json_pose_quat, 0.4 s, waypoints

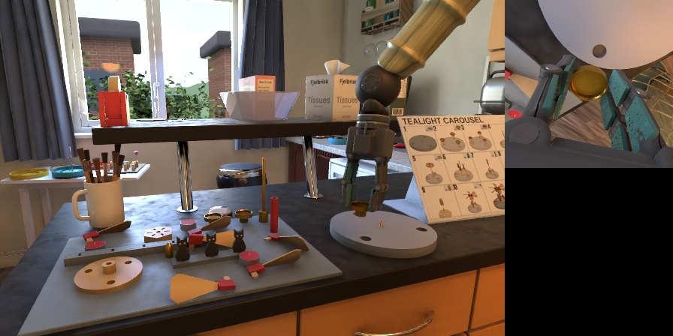R 493 -560 110, 3 18 -98, -99 17 0, 43. Base. Camera 390 101 311, 47 -86 -21, -88 -48 0
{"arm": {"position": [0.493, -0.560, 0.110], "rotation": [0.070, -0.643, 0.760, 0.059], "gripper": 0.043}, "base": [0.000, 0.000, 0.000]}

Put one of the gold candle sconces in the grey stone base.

{"arm": {"position": [0.482, -0.572, 0.090], "rotation": [0.066, -0.657, 0.749, 0.062], "gripper": 0.033}, "base": [0.000, 0.000, -0.001]}
